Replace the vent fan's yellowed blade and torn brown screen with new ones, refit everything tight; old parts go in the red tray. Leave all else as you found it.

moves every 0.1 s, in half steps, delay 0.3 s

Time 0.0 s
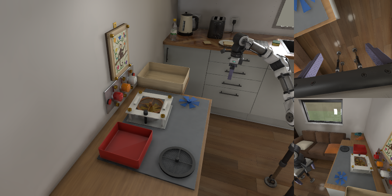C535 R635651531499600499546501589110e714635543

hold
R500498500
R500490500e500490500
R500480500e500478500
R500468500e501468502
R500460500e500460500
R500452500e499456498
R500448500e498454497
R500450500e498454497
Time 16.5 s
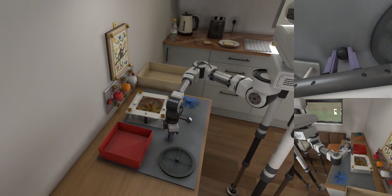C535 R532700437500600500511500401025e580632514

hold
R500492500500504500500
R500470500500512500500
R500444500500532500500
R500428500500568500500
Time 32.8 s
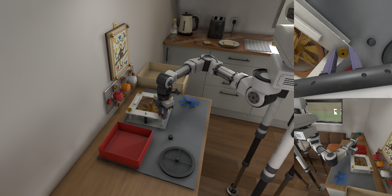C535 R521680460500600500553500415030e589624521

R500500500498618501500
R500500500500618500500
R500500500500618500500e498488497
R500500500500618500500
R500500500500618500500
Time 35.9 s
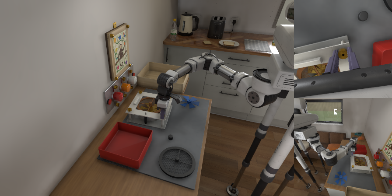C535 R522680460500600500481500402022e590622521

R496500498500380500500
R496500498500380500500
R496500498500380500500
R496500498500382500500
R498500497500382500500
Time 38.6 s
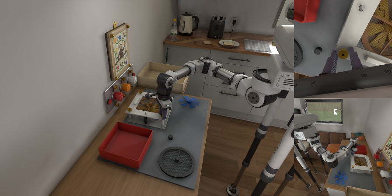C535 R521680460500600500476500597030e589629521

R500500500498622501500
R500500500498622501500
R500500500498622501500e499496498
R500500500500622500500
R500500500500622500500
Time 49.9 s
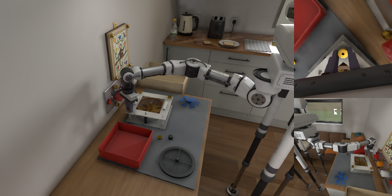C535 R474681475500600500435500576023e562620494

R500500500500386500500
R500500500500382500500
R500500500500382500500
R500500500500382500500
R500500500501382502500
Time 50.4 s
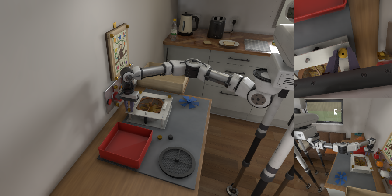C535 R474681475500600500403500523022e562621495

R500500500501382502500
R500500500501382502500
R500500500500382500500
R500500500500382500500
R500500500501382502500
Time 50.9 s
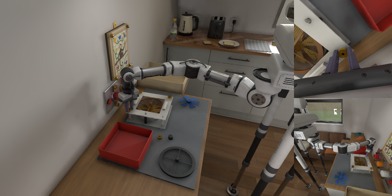C535 R474681475500600500432500427022e563622495

R500500500501382502500
R500500500502382499500
R500500500502382499500
R500500500501382502500
R500500500501382502500
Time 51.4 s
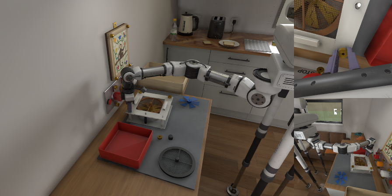C535 R474681475500600500531500405022e563622495

R500500500501382502500
R500500500503382500500
R500500500503382500500
R500500500503380500500
R500500500500380500500
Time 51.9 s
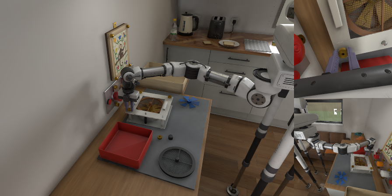C535 R474681475500600499598500480022e563623495

R500500500500382500500
R500500500500382500500
R500500500501382502500
R500500500501390502500
R500500500502430499500
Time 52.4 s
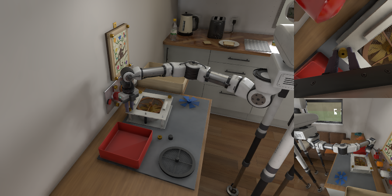C535 R474681475500600500566500575022e562624495

R500500500502472499500
hold
hold
R500500500500500500510
R500500500500500500508
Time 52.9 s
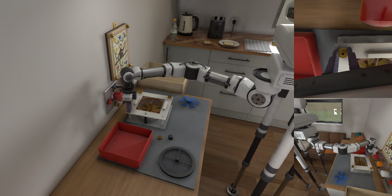C535 R474681475500600500508500600022e562624495

hold
hold
R500500500500508500500
R500500500500548500500
R500500500500590500500
R500498500500612500500
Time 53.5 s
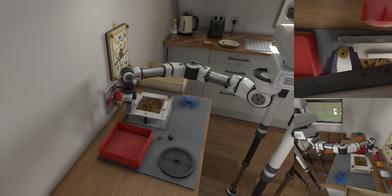C535 R474681475500600500508500600030e562624495

R500498500500616500500
R500500500500618500500
R500500500498618501500
R500500500498618501500e500506503
R500500500500618500500
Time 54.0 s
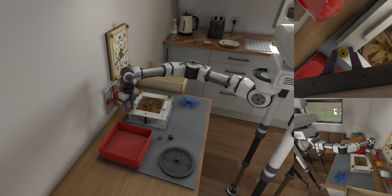C535 R474681475500600500580500560030e562623495

R500502500500618500500
R500500500500618500500
R501500502498618501500
R500500500498618501500
R500500500500618500500
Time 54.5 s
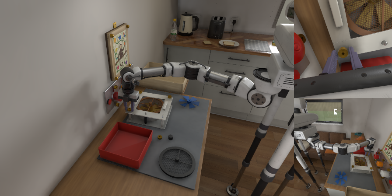C535 R474681475500600500592500460030e562624495

R499500498500618500500
R500500500500618500500
R500500500498618501500
R500500500498618501500
R500500500500618500500
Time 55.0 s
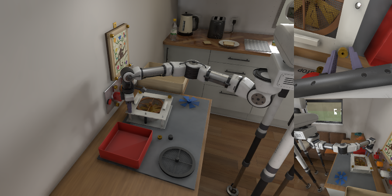C535 R474681475500600500510500401030e562623495

R500500500499618498500
R500500500500618500500
R500500500500618500500
R502500499498618501500
R500500500498618501500
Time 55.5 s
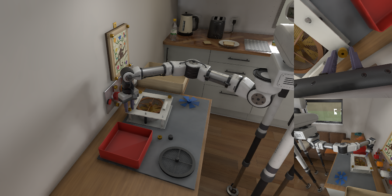C535 R474681475500600500418500442030e562622495

R501500502500618500500
R500500500499618498500e498500497
R499500498499610498500
R500500500500572500500
hold
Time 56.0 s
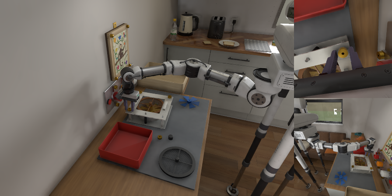C535 R474681475500600500410500543030e563620495

hold
hold
R500502500500500500470
hold
R500500500
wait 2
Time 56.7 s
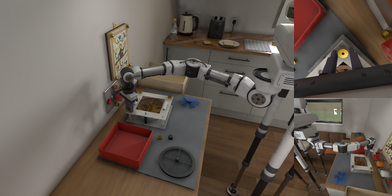C535 R474681475500600500435500576030e562620495

hold
hold
hold
R500500500500492500500
R500500500500454500500
R500500500500410500500
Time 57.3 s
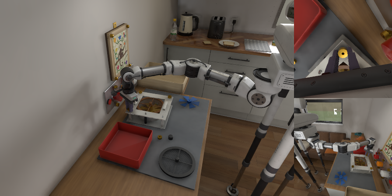C535 R474681475500600500435500576022e562620495

R500502500500386500500
R500500500500382500500
R500500500500382500500
R500500500500382500500
R500500500500382500500
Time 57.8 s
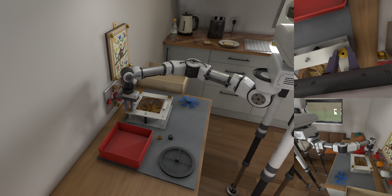C535 R474681475500600500403500523022e563621495

R500500500502382499500
R500500500502382499500
R500500500500382500500
R500500500501382502500
R500500500501382502500
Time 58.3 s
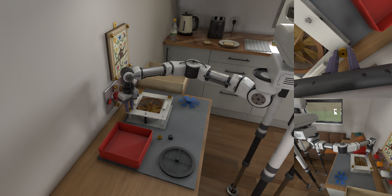C535 R474681475500600500432500426022e562622495

R500500500503382500500
R500500500502382499500
R500500500502382499500
R500500500503382500500
R500500500501382502500
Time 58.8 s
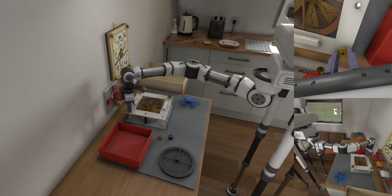C535 R474681475500600500531500405022e563622495

R500500500501382502500
R500500500501382502500
R500500500501382502500
R500500500501382502500
R500500500501382502500
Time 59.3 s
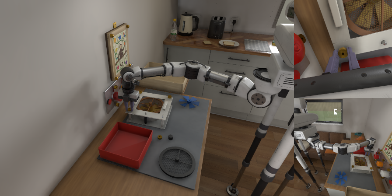C535 R474680475500600500598500480022e562623495

R500500500501382502500
R500500500501380502500
R500500500501380502500
R500500500501390502500
R500500500501430502500
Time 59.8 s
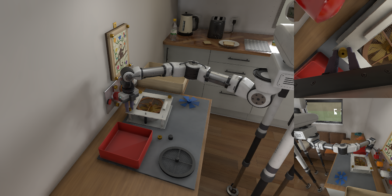C535 R474680475500600499566500575022e562624495

R500500500500472500500
hold
hold
R500500500500500500510
R500500500500500500508
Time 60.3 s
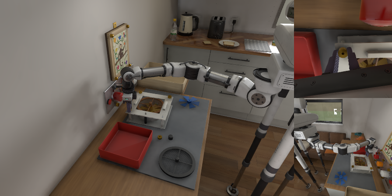C535 R474680475500600500508500600022e562624495

hold
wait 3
R500500500500508500500
R500500500500548500500
R500500500500590500500
R500500500500612500500
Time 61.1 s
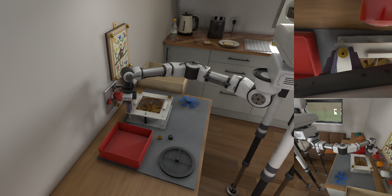C535 R474680475500600500508500600030e563624495

R500500500500616500500
R500500500500618500500
R500500500498618501500e498502501
R500500500498618501500
R500500500500618500500
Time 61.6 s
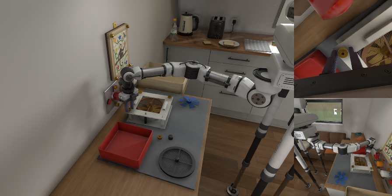C535 R474680475500600500573500568030e563623495

R500500500500618500500
R500500500498618501500
R500500500498618501500
R500500500500618500500
R499500498499618498500
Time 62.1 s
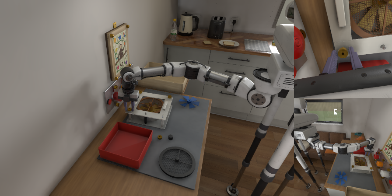C535 R474680475500600500595500470030e562623495

R500500500498618501500
R500500500500618500500e500504500
R501500502500618500500
R499500498500618500500
R500500500500618500500
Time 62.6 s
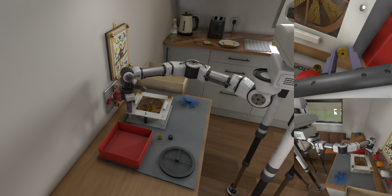C535 R474680475500600500521500402030e562622495

R500500500498618501500
R500502500498618501500
R500500500500618500500
R500500500499618498500
R500500500500618500500
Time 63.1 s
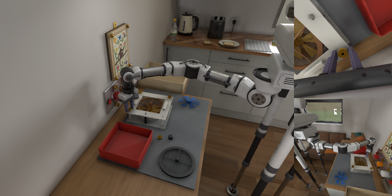C535 R474680475500600500425500434030e562622495

R500500500500618500500
R500498500500618500500
R500500500498610501500
R500500500498572501500
hold
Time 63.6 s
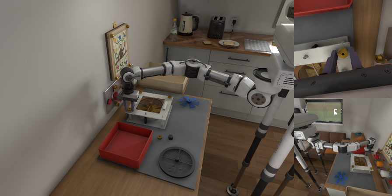C535 R474681475500600500406500533030e562621495

hold
hold
R500500500500500500470
hold
hold
hold
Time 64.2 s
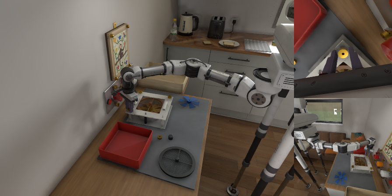C535 R474680475500600500435500576030e563620495

hold
hold
R500500500500474500500
R500500500502430499500
R500500500502396499500
R500500500502384499500
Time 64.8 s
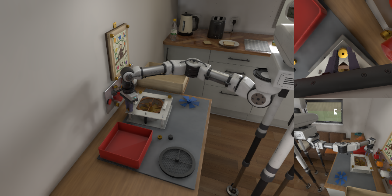C535 R474680475500600500435500576022e563620495

R500500500502382499500
R500500500502382499500
R500500500501382502500
R500500500501382502500
R500500500501382502500
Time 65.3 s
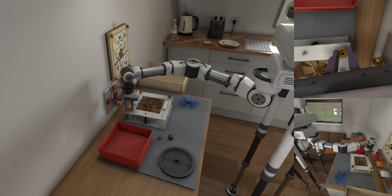C535 R474680475500600500400500502022e562621495

R500500500501382502500
R500500500501382502500
R500500500501382502500
R500500500501382502500
R500500500503382500500
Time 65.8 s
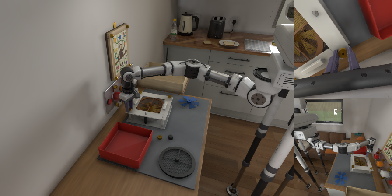C535 R474680475500600500449500414022e563622495

R500500500503382500500
R499500498502382499500
R500500500502382499500
R500500500501380502500
R500500500501380502500
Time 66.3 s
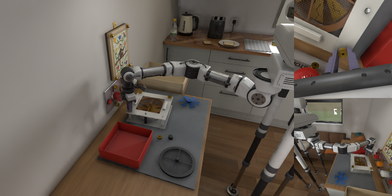C535 R474680475500600500550500413022e563622495

R499500498501382502500
R499500498501382502500
R499500498501382502500
R500500500501382502500
R500500500501382502500
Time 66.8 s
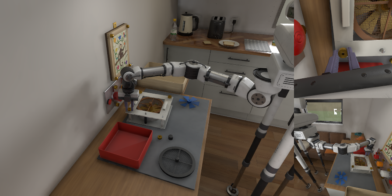C535 R474680475500600500600500501022e563623495

R500500500501382502500
R500500500501382502500
R500500500500406500500
R500500500500452500500
hold
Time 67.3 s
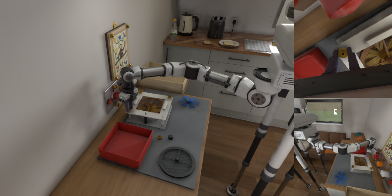C535 R474680475500600500548500587022e562624495

hold
R500500500500500500510
R500500500500500500508
hold
hold
R500500500500508500500
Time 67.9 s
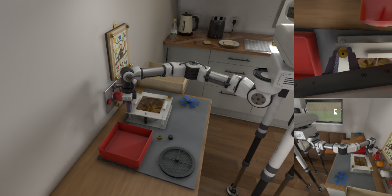C535 R474680475500600499508501600022e562624495

R500500500500544500500
R500500500500582500500
R500500500500604500500
R500500500500610500500
R500500500500610500500
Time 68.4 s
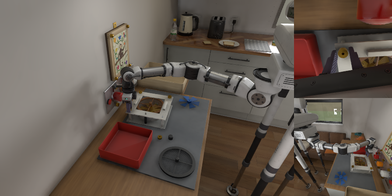C535 R474680475500600499520500598030e562624495

R500500500500608500500e500504500
R500500500498608501500
R500500500498610501500
R500500500500610500500
R500500500500610500500
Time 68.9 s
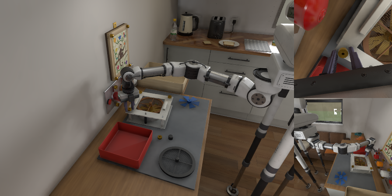C535 R474680475500600500592500540030e562623495

R500500500500610500500
R500500500498610501500
R500500500498610501500
R500500500500610500500
R500500500500608500500
